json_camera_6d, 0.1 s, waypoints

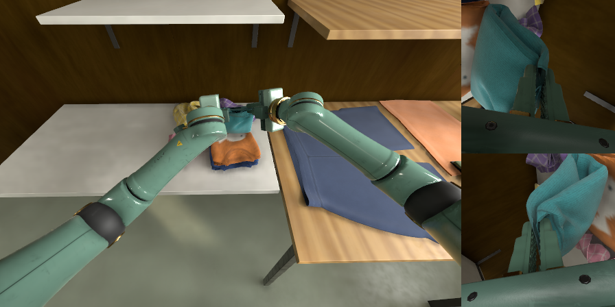R 66 -145 587, -48 -26 84, 13 92 36, 7. L -48 -133 579, 1 -37 93, -11 -92 -36, 7. Base. Head 0 48. Camera 1269, 0 -67 -74
{"right": {"position": [0.066, -0.145, 0.587], "rotation": [0.866, -0.285, 0.411, 0.131, 0.923, 0.363], "gripper": 0.007}, "left": {"position": [-0.048, -0.133, 0.579], "rotation": [-0.993, 0.102, 0.052, -0.114, -0.924, -0.364], "gripper": 0.007}, "base": [0.000, 0.000, 0.000], "head": [0.002, 0.836]}

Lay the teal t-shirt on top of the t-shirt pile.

{"right": {"position": [0.067, -0.130, 0.588], "rotation": [0.866, -0.282, 0.412, 0.137, 0.928, 0.347], "gripper": 0.008}, "left": {"position": [-0.048, -0.119, 0.580], "rotation": [-0.994, 0.095, 0.048, -0.106, -0.917, -0.385], "gripper": 0.007}, "base": [0.000, 0.000, 0.000], "head": [-0.002, 0.836]}
